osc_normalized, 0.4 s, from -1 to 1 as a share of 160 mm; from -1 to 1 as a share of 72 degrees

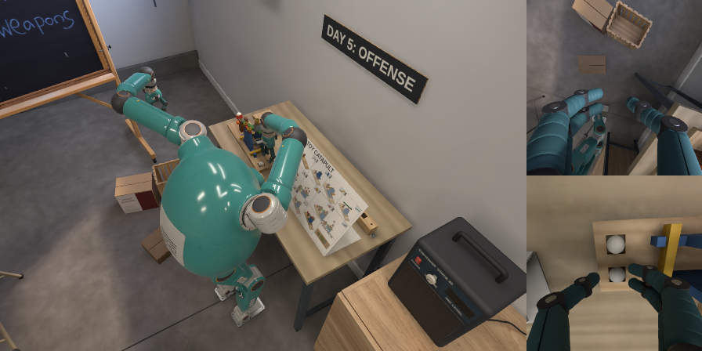R 407 204 69, 1 0 -100, 21 98 0, 39, tips 0 -29 146, 12 27 147, -12 27 147. L 90 741 166, 0 0 -100, 99 12 0, 32, tips 0 25 146, 12 -24 147, -12 -24 147. Base. Camera -315 -673 1204, 41 52 -75, 78 -62 -1

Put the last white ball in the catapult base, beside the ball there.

[-0.463, -0.002, 0.209, 0.002, 0.003, -0.006, 0.36, 0.000, 0.000, 0.000, 0.000, 0.000, 0.000, 0.000, 0.000, 0.000, 0.000, 0.000, 0.000, 0.000, 0.000, 0.000, 0.51, 0.000, 0.000, 0.000, 0.000, 0.000, 0.000, 0.000, 0.000, 0.000, 0.000, 0.000, 0.000]
